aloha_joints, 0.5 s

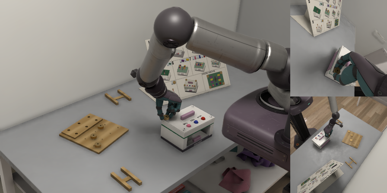R joints -53 70 -44 100 15 40 107, 476 28 108, 0 0 -100, -6 -100 0, 18, tips 17 31 124, 23 63 125, 6 65 125, -10 41 65, -21 39 58. Torso joints 813. Base. Camera -357 961 891, 62 -61 -49, -69 -73 3
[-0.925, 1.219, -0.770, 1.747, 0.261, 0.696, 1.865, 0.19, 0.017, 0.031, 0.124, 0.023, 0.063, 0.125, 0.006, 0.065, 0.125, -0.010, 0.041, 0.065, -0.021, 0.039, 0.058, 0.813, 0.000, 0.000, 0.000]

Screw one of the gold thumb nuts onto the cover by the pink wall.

[-0.652, 1.320, -0.790, 1.399, 0.598, 1.362, 2.483, 0.03, 0.016, 0.043, 0.120, 0.023, 0.059, 0.124, 0.006, 0.058, 0.123, -0.010, 0.041, 0.059, -0.021, 0.040, 0.055, 0.813, 0.000, 0.000, 0.000]
